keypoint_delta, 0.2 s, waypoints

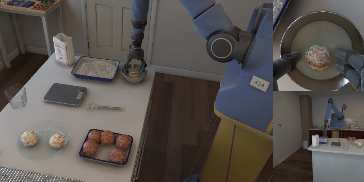R 39 923 1359, -3 100 7, 93 0 37, 67, tips 0 -46 177, 15 44 178, -15 44 178. Base. Camera 1890, 4 62 78, 100 -6 0

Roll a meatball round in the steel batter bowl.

R486503535520494435529495438t500500500i500500500m500500500 B500500500
